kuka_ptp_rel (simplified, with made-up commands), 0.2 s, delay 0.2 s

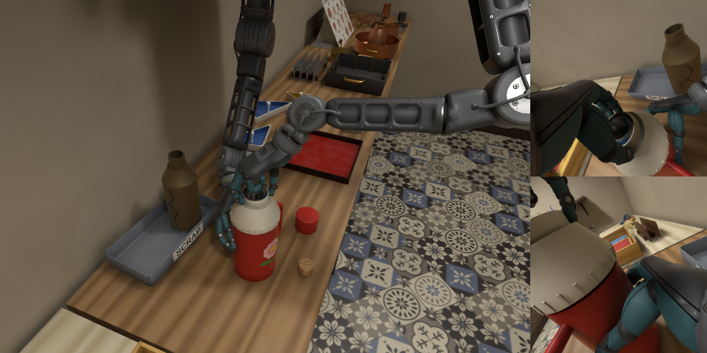R joints 5 -4 -29 39 136 -28 -77, 393 82 107, -2 88 -48, 100 3 1, 96, tips 15 -14 122, 21 103 125, 4 100 126, -12 96 123. L joints 14 43 -62 112 5 -52 46, 389 102 252, 1 1 -100, -90 43 -1, 54, tips 15 -12 124, 24 -81 126, 6 -82 125, -10 -42 57. Torso joints 723. Base. Camera 815 550 802, -55 -55 -63, -72 70 3

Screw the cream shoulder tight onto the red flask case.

R: GRIP(85.2)
L: PTP_REL {A1 11.86, A2 0.94, A3 -10.71, A4 -3.79, A5 23.17, A6 6.46, A7 -25.97}
L: GRIP(38.4)
L: SET_thumb({thumb_x 0.4, thumb_y -7.5, thumb_z -1.5})
L: SET_index({index_x -0.5, index_y 2.2, index_z 0.0})
L: SET_middle({middle_x -0.1, middle_y 3.2, middle_z -1.0})
